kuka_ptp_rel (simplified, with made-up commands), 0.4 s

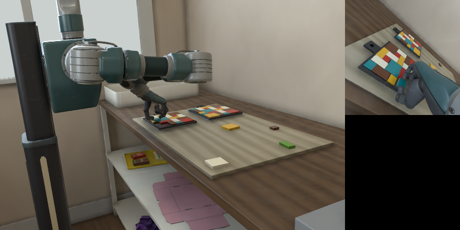R joints 83 6 -102 125 44 -102 118, 360 122 42, 0 1 -100, 100 1 0, 11, tips 18 29 107, 18 64 108, 6 45 62, -10 43 56, -22 41 50. Torso joints 642. Base. Camera -97 -1101 400, 38 89 -25, 91 -41 -7

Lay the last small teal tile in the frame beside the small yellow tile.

PTP_REL {A1 -0.08, A2 0.19, A3 -0.17, A4 -0.06, A5 -0.21, A6 0.22, A7 -0.10}
GRIP(0.0)
